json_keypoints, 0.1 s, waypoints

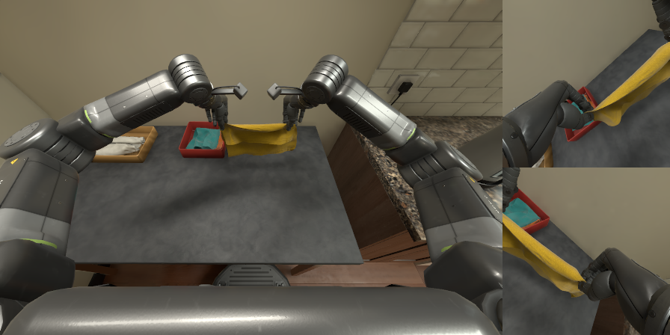R 528 -124 227, 0 0 -100, 99 14 0, 0, tips 15 34 124, 21 49 125, 4 48 126, -12 47 122, -27 49 110. L 527 97 228, 0 0 -100, -99 14 0, 0, tips 16 -38 125, 22 -51 126, 9 -51 127, -12 -47 122, -27 -49 109. Base. Head 0 53. Camera 69 0 593, 60 0 -80, 0 -100 0
{"right": {"points": [528.2, -123.7, 347.4, 518.3, -124.9, 227.4, 538.1, -122.1, 227.4], "thumb": [15.4, 33.7, 124.1], "index": [20.8, 49.1, 125.2], "middle": [3.7, 48.4, 125.7], "ring": [-12.4, 47.3, 121.8], "little": [-27.2, 49.1, 109.6]}, "left": {"points": [527.7, 96.9, 348.3, 517.5, 98.2, 228.3, 537.3, 95.4, 228.3], "thumb": [15.5, -38.0, 125.0], "index": [21.8, -50.6, 125.8], "middle": [8.6, -50.8, 126.7], "ring": [-12.2, -46.9, 121.5], "little": [-27.2, -49.2, 108.7]}, "base": [0.0, 0.0, 0.000], "head": [0.000, 0.918]}

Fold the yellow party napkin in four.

{"right": {"points": [527.0, -122.1, 319.6, 518.8, -123.3, 199.4, 538.6, -120.5, 199.7], "thumb": [19.1, 68.5, 107.1], "index": [19.2, 29.7, 115.9], "middle": [4.8, 37.8, 119.3], "ring": [-13.0, 46.8, 121.1], "little": [-27.1, 49.1, 109.6]}, "left": {"points": [528.5, 98.7, 320.5, 518.3, 99.9, 200.6, 538.1, 97.1, 200.5], "thumb": [19.8, -75.5, 105.5], "index": [18.4, -28.5, 114.7], "middle": [5.3, -38.5, 119.9], "ring": [-12.2, -46.8, 121.5]}, "base": [-0.5, 0.2, 0.000]}
